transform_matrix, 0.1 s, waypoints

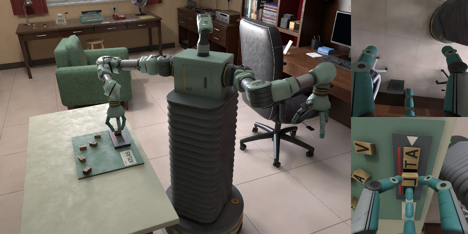R 330 -371 73, 1 0 -100, -39 92 0, 30, tips 0 -26 146, 22 15 146, -14 8 142. L 164 588 250, 0 0 -100, 0 -100 0, 142, tips 0 82 147, 71 -41 147, -71 -41 147. Base. Camera 1472 645 927, -77 -44 -47, -48 88 -3
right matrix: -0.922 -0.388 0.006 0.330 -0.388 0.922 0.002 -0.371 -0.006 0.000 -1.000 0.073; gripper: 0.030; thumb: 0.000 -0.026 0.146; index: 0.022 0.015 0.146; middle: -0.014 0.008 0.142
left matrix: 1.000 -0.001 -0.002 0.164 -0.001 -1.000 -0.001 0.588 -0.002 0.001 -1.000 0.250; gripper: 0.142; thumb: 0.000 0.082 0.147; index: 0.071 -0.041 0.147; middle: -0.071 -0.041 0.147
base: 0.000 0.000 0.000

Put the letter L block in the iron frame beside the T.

right matrix: -0.938 -0.346 -0.003 0.329 -0.346 0.938 0.002 -0.368 0.002 0.003 -1.000 0.069; gripper: 0.015; thumb: 0.000 -0.019 0.144; index: 0.015 0.004 0.142; middle: -0.013 0.008 0.142
left matrix: 1.000 -0.001 -0.001 0.164 -0.001 -1.000 -0.001 0.588 -0.001 0.001 -1.000 0.250
